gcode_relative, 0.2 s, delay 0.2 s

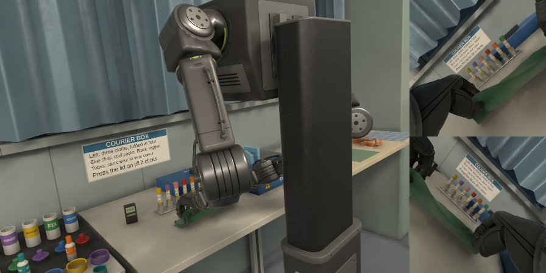R 287 -90 42, 41 0 -91, 91 0 41, 0, tips 15 37 101, 17 50 105, 3 49 104, -11 45 102, -23 47 92. L 305 94 38, 41 -1 -91, -91 1 -41, 0, tips 15 -38 102, 19 -50 106, 4 -47 105, -11 -43 103, -23 -45 92. Base. Camera -464 632 473, 76 -63 -19, -65 -75 -10

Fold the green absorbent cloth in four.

T1 G91 G1 X-6.9 Y0.0 Z-3.0 A0.0 B0.0 C0.0 S0.2
T2 G91 G1 X-6.4 Y0.0 Z-3.1
